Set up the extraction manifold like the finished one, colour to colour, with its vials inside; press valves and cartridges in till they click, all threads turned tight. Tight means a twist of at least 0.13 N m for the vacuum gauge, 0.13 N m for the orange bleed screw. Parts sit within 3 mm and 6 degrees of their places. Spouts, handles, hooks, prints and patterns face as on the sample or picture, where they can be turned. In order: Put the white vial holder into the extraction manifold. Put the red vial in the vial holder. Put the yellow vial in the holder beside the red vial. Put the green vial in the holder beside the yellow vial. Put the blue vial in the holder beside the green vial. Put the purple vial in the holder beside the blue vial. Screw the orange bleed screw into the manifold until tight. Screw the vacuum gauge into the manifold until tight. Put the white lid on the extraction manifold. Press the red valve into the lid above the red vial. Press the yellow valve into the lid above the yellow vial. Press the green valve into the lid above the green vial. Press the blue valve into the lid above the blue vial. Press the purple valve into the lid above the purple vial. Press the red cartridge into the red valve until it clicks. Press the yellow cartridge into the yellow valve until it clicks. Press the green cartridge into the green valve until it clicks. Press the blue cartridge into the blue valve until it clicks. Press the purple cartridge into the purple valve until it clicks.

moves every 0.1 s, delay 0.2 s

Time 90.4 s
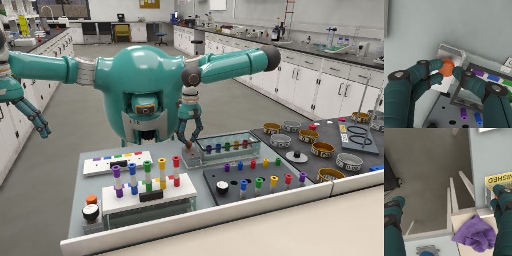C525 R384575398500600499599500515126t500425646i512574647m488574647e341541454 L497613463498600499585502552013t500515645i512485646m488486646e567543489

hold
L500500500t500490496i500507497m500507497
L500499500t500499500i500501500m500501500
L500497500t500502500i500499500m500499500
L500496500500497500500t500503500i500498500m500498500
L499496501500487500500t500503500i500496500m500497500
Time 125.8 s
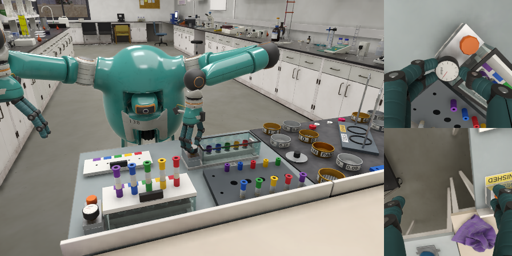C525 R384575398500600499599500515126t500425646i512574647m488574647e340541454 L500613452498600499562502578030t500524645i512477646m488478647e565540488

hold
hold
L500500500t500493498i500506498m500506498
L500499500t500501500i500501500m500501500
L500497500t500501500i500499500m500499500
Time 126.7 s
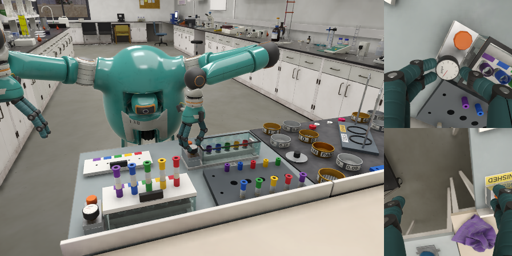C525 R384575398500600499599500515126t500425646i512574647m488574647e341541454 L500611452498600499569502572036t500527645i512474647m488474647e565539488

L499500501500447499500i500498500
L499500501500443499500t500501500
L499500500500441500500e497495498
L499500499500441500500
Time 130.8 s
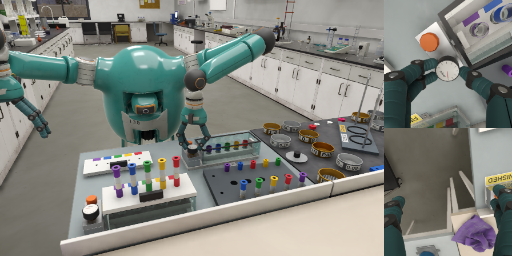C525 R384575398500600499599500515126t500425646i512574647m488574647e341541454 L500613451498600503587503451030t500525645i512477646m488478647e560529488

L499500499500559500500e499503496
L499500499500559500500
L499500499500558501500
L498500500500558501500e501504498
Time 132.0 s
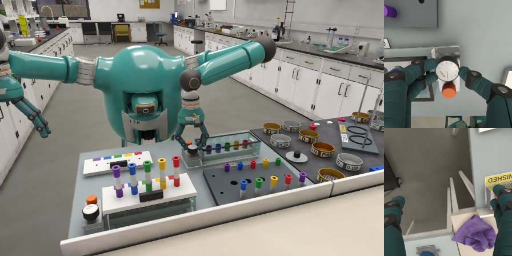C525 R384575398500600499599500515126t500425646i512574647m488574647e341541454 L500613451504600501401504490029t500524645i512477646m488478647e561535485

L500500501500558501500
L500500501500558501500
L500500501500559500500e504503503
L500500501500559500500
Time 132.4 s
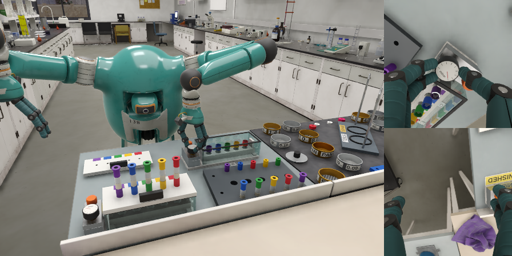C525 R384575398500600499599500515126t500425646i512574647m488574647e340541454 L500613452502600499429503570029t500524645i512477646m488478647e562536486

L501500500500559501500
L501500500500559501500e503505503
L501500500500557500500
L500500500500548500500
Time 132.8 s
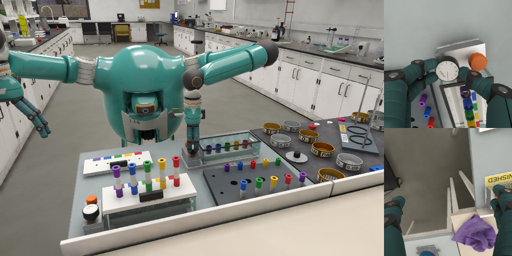C525 R384575398500600499599500515126t500425646i512574647m488574647e340541454 L500613452500600498508503600029t500524645i512477646m488478647e564538488

L500500500500536500500e500501500
L500500500500520500500
hold
hold
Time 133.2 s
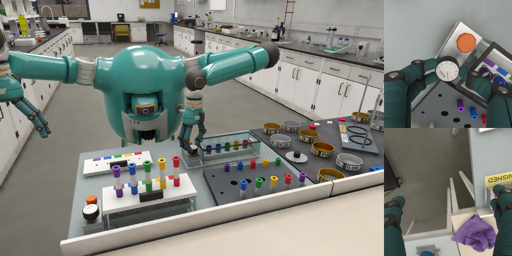C525 R384575398500600499599500515126t500425646i512574647m488574647e341541454 L500613452498600498573503568029t500524645i512477646m488478647e565539488

hold
Lt500493498i500506498m500507498
L500499500t500501500i500501500m500501500
L500496500t500501500i500498500m500498500
L500495500500498500500t500502500i500497500m500497500
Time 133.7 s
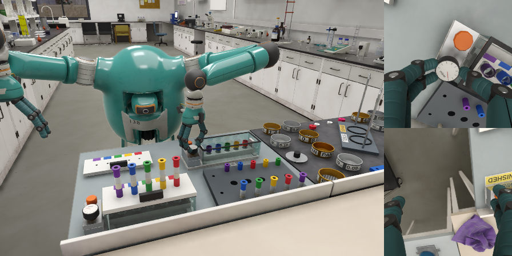C525 R384575398500600499599500515126t500425646i512574647m488574647e340541454 L500613452498600499575503566031t500525645i512477646m488477647e565539488

L500495500500487500500t500503500i500496500m500496500
L500497500500474500500t500504500i500496500m500495500
L499498500500459500500i500497500e497495499
L499499500501448500500i500498500
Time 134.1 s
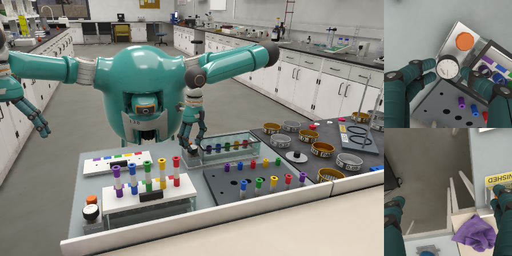C525 R384575398500600499599500515126t500425646i512574647m488574647e341541454 L500611452498600498565503576037t500528645i512474647m488474647e565539489

L499500501501445500500
L499501500500444499500e496494497
L499500500500443499500
L499500500500442500500
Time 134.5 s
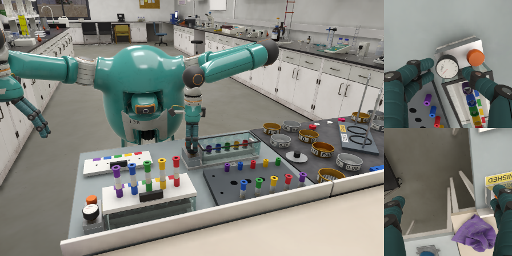C525 R384575398500600499599500515126t500425646i512574647m488574647e340541454 L500611452500600498496502600042t500530645i512471647m488471647e564538488

L500501500500443500500e496495498
L500500499500443500500
L499499499500444500500
L499500499500443499500e496495497
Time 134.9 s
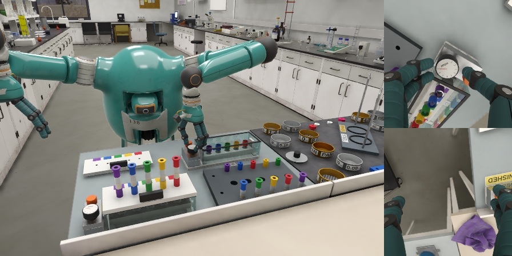C525 R384575398500600499599500515126t500425646i512574647m488574647e341541454 L500611452502600499416503554042t500530645i512471647m488471647e562535487

L500500499500443499500
L500500499500443500500e497493500
L500500500500443500500
L500499499500443500500
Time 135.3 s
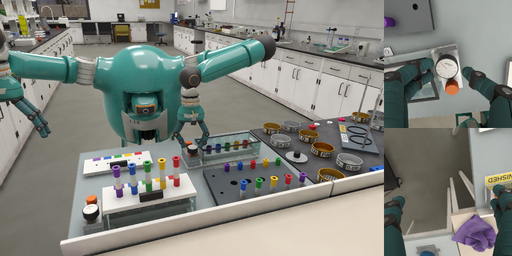C525 R384575398500600499599500515126t500425646i512574647m488574647e340541454 L500611451503600501404503472042t500530645i512471647m488471647e560533486

L501500499500443500500
L501501499500445500500e499495502
L500501500500453500500
L500502500501465499500
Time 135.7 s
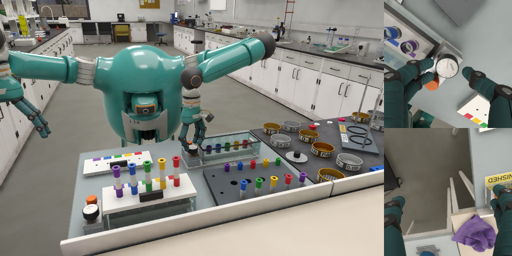C525 R384575398500600499599500515126t500425646i512574647m488574647e340541454 L500611451502600503448503415042t500530645i512471647m488471647e560532486

L501504500501481500500
L500505500500494500500
L500504500
hold
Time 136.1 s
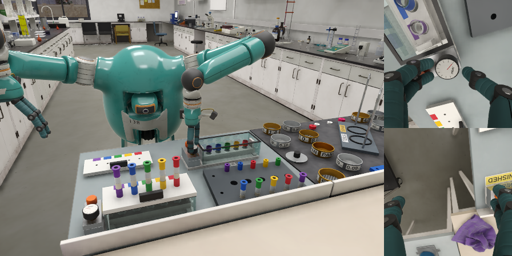C525 R384575398500600499599500515126t500425646i512574647m488574647e340541454 L500612451501600504489504401042t500530645i512471647m488471647e560531486

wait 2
Lt500495500i500505500m500505500
hold
Lt500495500i500505500m500505500
L500499500500502500500t500495500i500505500m500505500
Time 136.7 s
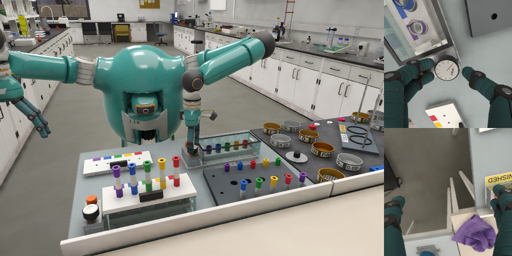C525 R384575398500600499599500515126t500425646i512574647m488574647e340541454 L500613451501600504488504401037t500528645i512473647m488474647e560531486

L500499500500512500500t500501500i500500499m500505500
L500500500500524500500t500496499i500503499m500503499
L499500500500538500500t500490497i500508498m500506498e500500499
L499500500500548501500t500488496i500509498m500507497
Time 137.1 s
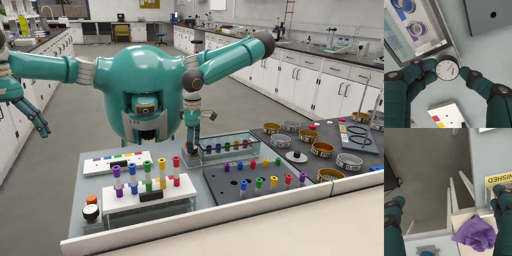C525 R384575398500600499599500515126t500425646i512574647m488574647e341541454 L500613451501600504481504402033t500526646i512475647m488477647e560531486

L499500501500553501500
L500500501499554500500t500489497i500509498m500508498e502504500
L500500501499553500500
L500500501500553501500e502501502
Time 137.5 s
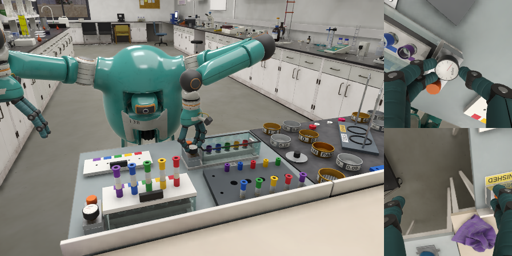C525 R384575398500600499599500515126t500425646i512574647m488574647e341541454 L500613451503600503425504435030t500524645i512476646m488477646e560533485

L500500501500553501500
L500500501500553500500
L501500501500553500500
L501500501500552500500e505502504
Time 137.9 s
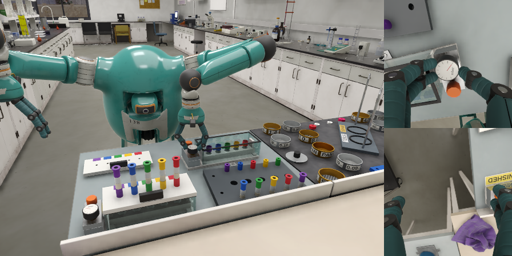C525 R384575398500600499599500515126t500425646i512574647m488574647e341541454 L500613452503600500400503508030t500524645i512476647m488477647e561534486

L501500500500543500500
L500500500500534500500
L500500500500525501500
L500500500500520501500t500489496i500510497m500509497
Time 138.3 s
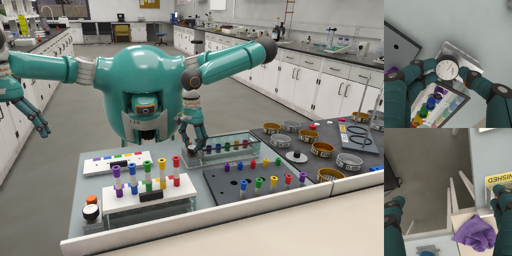C525 R384575398500600499599500515126t500425646i512574647m488574647e340541454 L500613452503600498431503573030t500524645i512476647m488477647e562536486

L500500500500516500500t500487496i500511497m500510497
L500500500500513500500t500486495i500513497m500510497
L499500500501511500500t500485495i500513496m500511497e499497500
L499500500500510500500
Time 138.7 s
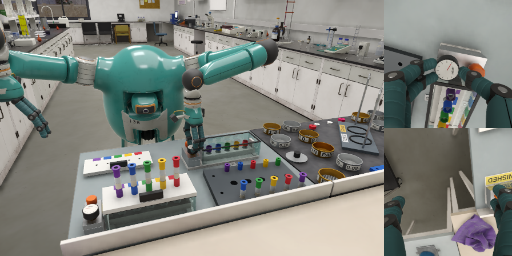C525 R384575398500600499599500515126t500425646i512574647m488574647e341541454 L500613452501600498458503591029t500524645i512476647m488478646e564537487

L499499500500507500500
hold
hold
L499500500500503500500
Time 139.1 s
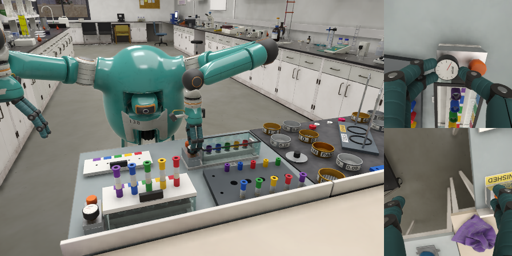C525 R384575398500600499599500515126t500425646i512574647m488574647e341541454 L500613452501600498470502595029t500523645i512476647m488478646e564536488

L499500500500506500500
L499499500500507500500
L499500500500506500500
L499500500500505500500
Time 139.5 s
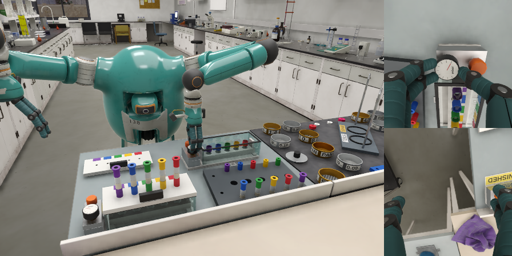C525 R384575398500600499599500515126t500425646i512574647m488574647e341541454 L500613452501600498476502597029t500523645i512476647m488479646e564537488

L499499500500504500500
hold
hold
L499499500500501500500t500489497i500510498m500507498
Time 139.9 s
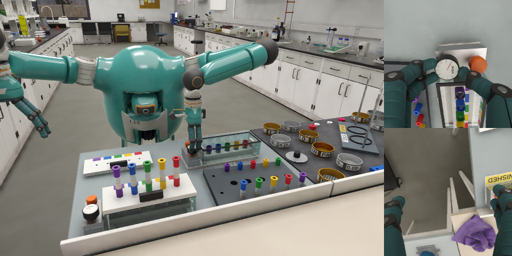C525 R384575398500600499599500515126t500425646i512574647m488574647e341541454 L501613452501600498481502598029t500523645i512476647m488479646e564537488

L499498500t500496499i500503499m500503499
L499495500t500501500i500499500m500499500
L499491500t500502500i500498500m500498500
L499486500t500503500i500497500m500497500
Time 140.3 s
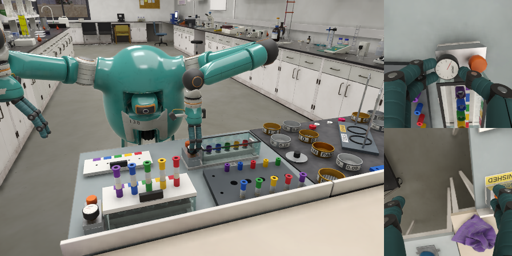C525 R384575398500600499599500515126t500425646i512574647m488574647e341541454 L501613452501600498482502598030t500524645i512475647m488478647e564537488

L498484500t500508500i500493500m500491500
L488488500t500515500i500485500m500484500
L477494501t500522500i500479500m500478500
L465497501500499500500t500525500i500474500m500474500e477493477
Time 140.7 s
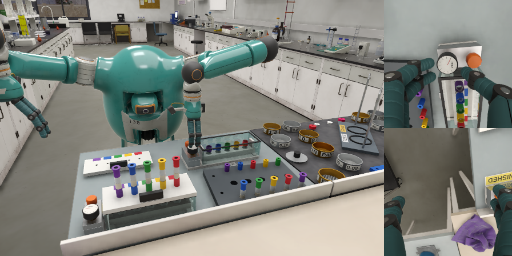C525 R384575398500600499599500515126t500425646i512574647m488574647e340541454 L498606452501600498483502598047t500532646i512468647m488469647e563534487

L458496500500498501500t500523500i500478500m500477500e468491473
L454495500501498501500e464492472
L454495501501498500500i500494499
L454495501501497500500
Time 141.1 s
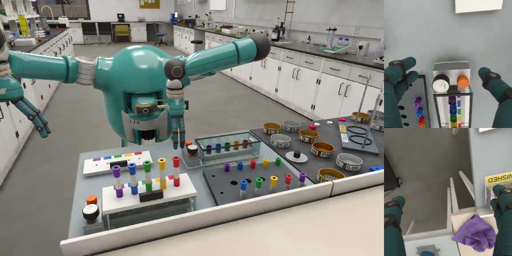C525 R384575398500600499599500515126t500425646i512574647m488574647e341541454 L484605452501600498481502598098t500558646i512442647m488443647e554532479

L454495500501497501500
L453495501501497501500e458495481
L453495501500497501500e457495484
L454496501500497500500e456495487
